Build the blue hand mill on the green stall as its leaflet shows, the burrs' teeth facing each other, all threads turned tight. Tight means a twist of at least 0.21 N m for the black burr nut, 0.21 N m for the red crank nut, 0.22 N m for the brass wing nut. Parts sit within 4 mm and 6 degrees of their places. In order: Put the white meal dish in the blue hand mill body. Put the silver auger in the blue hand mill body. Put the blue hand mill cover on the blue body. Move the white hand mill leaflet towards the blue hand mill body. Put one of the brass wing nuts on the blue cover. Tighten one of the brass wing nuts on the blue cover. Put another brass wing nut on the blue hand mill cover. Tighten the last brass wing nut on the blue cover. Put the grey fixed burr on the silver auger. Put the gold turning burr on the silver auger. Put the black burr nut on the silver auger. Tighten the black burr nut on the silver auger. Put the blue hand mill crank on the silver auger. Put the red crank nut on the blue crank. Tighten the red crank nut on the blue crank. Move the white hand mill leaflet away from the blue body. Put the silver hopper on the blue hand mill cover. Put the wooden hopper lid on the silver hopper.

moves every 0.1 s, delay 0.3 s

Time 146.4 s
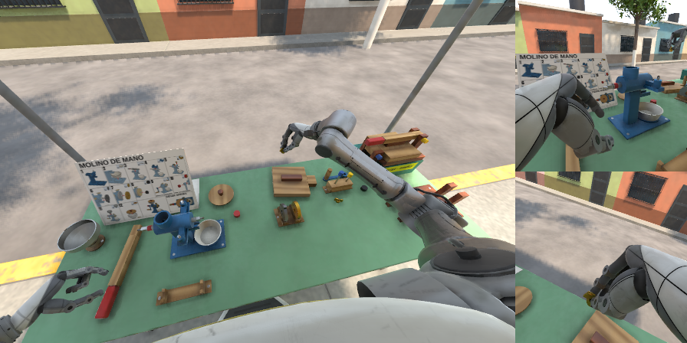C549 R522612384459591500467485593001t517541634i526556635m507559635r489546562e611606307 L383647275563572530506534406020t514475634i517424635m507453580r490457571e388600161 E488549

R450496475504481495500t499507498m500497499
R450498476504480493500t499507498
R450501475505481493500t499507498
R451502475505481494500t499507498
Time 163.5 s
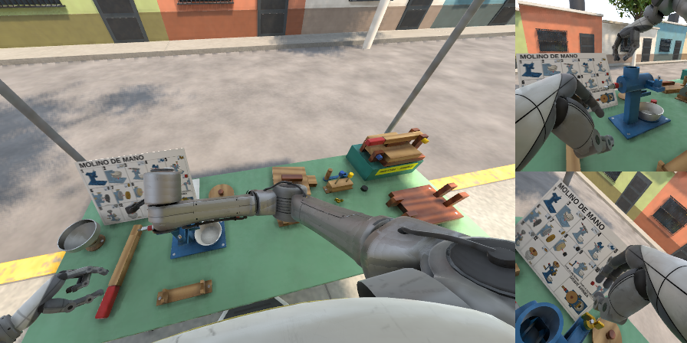C549 R423624340493599511447486584024t518544628i526584635m507584635r489543571e523609321 L383647275563572530506534406020t514475634i517424635m507453580r490457571e389600161 E488549

Rt500498501
R509500501t501506500i500496500m500496500
R521500503t502510500i500493500m500493500
R536500504500501500500t501505500i500490500m500490500
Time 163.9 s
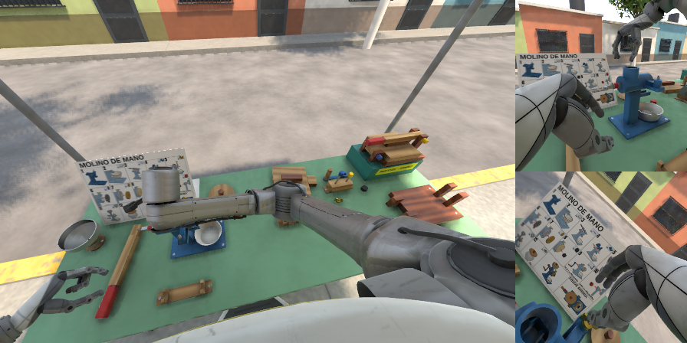C549 R423624339493599512447486584047t514520634i526584635m507584635r489543571e523608322 L383647275563572530506534406020t514475634i517424635m507453580r490457571e389600161 E488549

R548501505500502500500t501504500i500489500m500490500e539510505
R555503506500502500500t501503500i500495500m500495500e549502512
R557504506499503500500i500496500m500496500e553497514
R558505505499504499500m500498499e552500506
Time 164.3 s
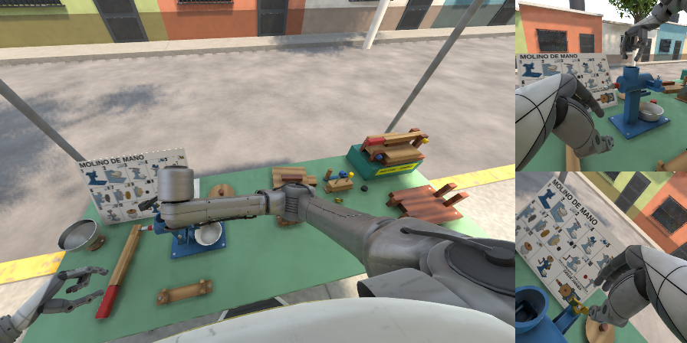C549 R439624342492599512448486584028t515528634i526572635m507572635r489543571e535612323 L383647275563572530506534406020t514475634i517424635m507453580r490457571e389600161 E488549

R558507504499504499500t501508498i499495499m500495498r500501498e551505497
R557508503499505499500t500501500i500499500m500499500r500500501e551507492
R557509503499505499500t500504499i500498499m500498500r500500499e551506489
R557510503499506499500t499497501i500502500m500502501r500500501e550508483
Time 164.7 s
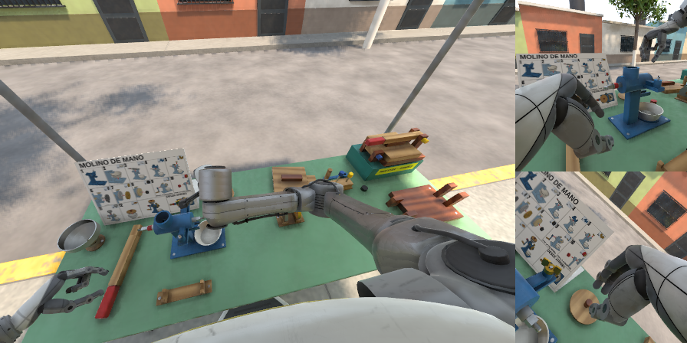C549 R459627344493599512452486587021t516532634i525569635m507569634r489543570e557613325 L383647275563572530506534406020t514475634i517424635m507453580r490457571e389600161 E488549

R557511502499506499500e549510477
R557512502499507499500i500502501r500500501e550506475
R557513503499508500500e551500475
R557513503499508500500e551496474
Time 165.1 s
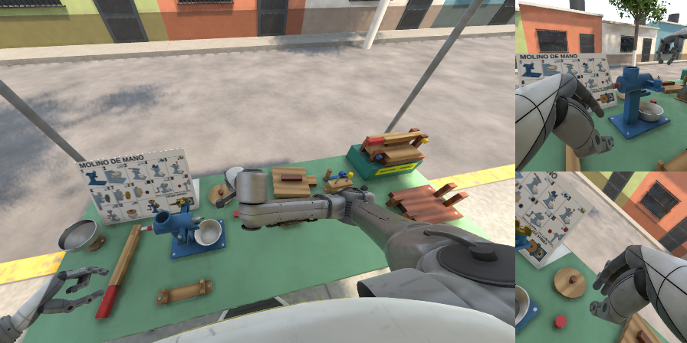C549 R483631345494599511459488590020t516532634i525569635m507569635r489544571e579617318 L383647275563572530506534406020t514475634i517424635m507453580r490457571e389600161 E488549

R556514503499508499500e549494473
R556514504499509499500e547490471
R556515504498509499500e546488470
R555516504498510500500e543485469
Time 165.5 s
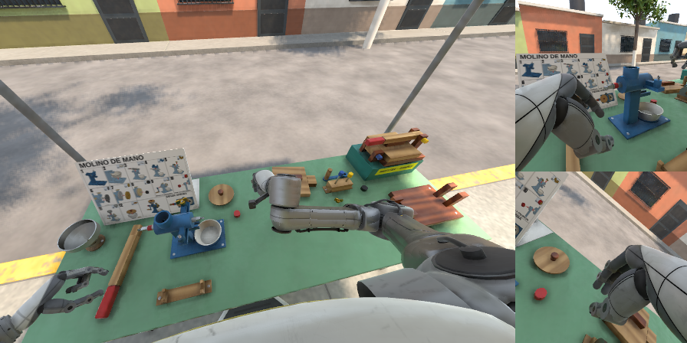C549 R506636347495599510470489595022t515532634i525570636m507570635r489544571e601615307 L383647275563572530506535406020t514475634i517424635m507453580r490457571e388600162 E488549

R555516505499510500500e540483469
R555516506499511499500e538482469
R555517507499511499500e533481471
R554517508499511500500e529480472
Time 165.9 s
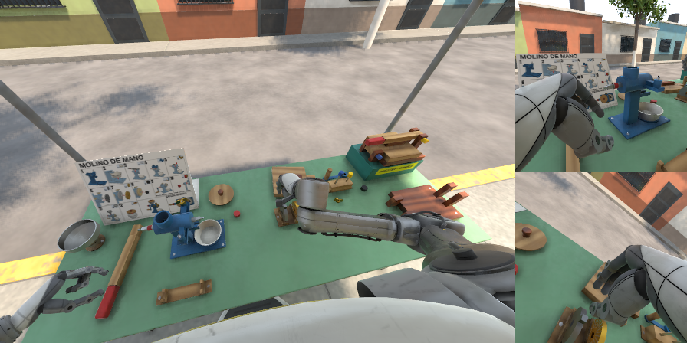C549 R530643349496600508483492598022t515532634i525570636m507570635r489544571e620609294 L383647275563572530506534406020t514475634i517424635m507453580r490457571e388600162 E488549

R553517508499512500500e525481475
R553517509499513499500e521482478
R554517511499513499500
R553517513499513500500
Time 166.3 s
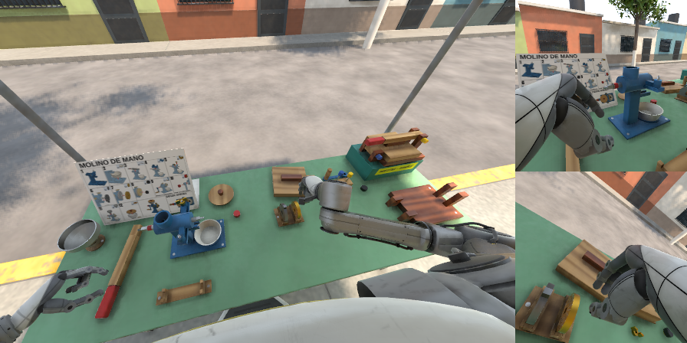C549 R555652353498600506502494600022t515532634i525570636m507570635r489544571e632601282 L383647275563572530506534406020t514475634i517424635m507453580r490457571e388600162 E488549

R552518514499513500500
R552518516499514499500e508491492
R551517517498514499500
R550516518498514499500
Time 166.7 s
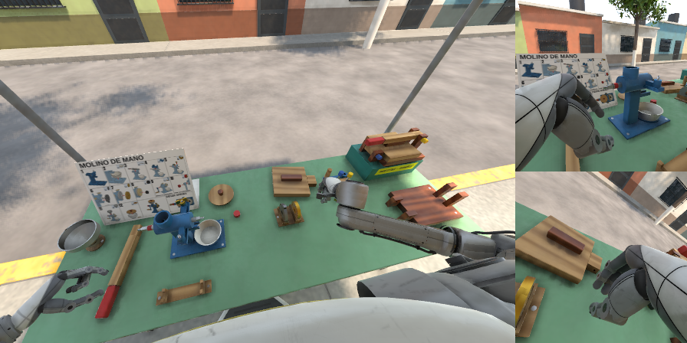C549 R577659359499600503521497598022t515532634i525570636m507570635r489544571e638595275 L383647275563572530506534406020t514475634i517424635m507453580r490457571e388600162 E488549

R547516519499514500500
R539513517499512500500
R528509513499509499500e497502505
R516505508500506499500e498500505
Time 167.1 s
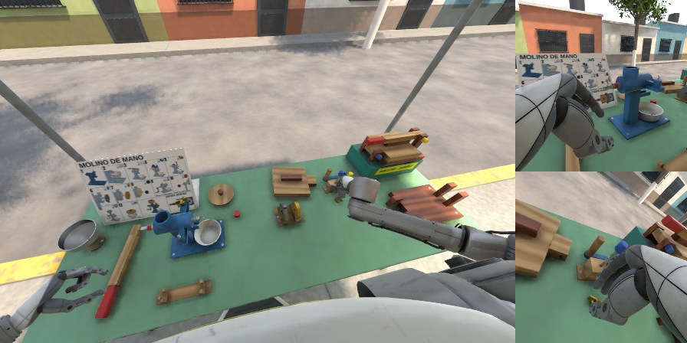C549 R596666366499600501538500592022t515532634i525570636m507570635r489544571e640592274 L383647275563572530506534406020t514475634i517424635m507453580r490457571e388600162 E488549

R506502503e499501502
hold
hold
hold
